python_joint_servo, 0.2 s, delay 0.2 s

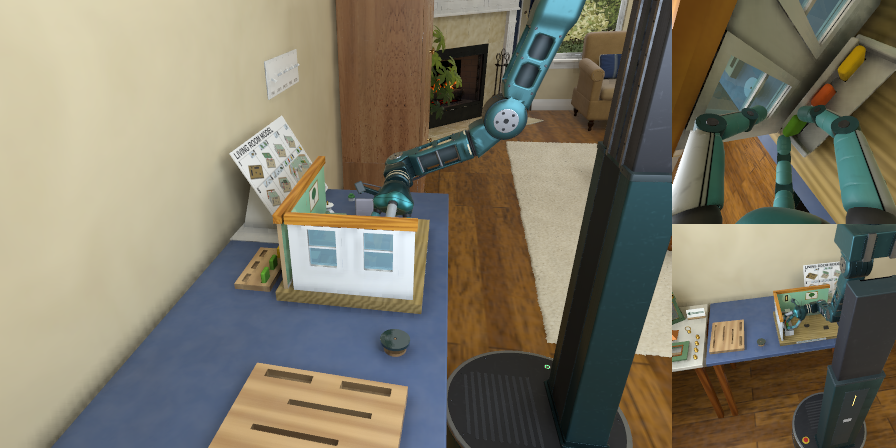R joints 0 11 58 85 -87 61, 426 209 118, 10 69 -72, 8 -72 -69, 41, tips 0 -32 152, 24 14 155, -24 14 155. Torso joints 838. Base. Camera 335 1107 631, 19 -87 -44, -98 -19 -5
arm.servo_j([0.007, 0.189, 1.004, 1.477, -1.515, 1.072])
arm.gripper.move(0.041)
arm.move_thumb(0.000, -0.032, 0.152)
arm.move_index(0.024, 0.014, 0.155)
arm.move_middle(-0.024, 0.014, 0.155)
torso.move(0.838)
base.move(0.000, 0.000, 0.000)

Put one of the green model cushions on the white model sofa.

arm.servo_j([0.010, 0.189, 0.979, 1.493, -1.513, 1.033])
arm.gripper.move(0.038)
arm.move_index(0.021, 0.013, 0.154)
arm.move_middle(-0.022, 0.012, 0.155)
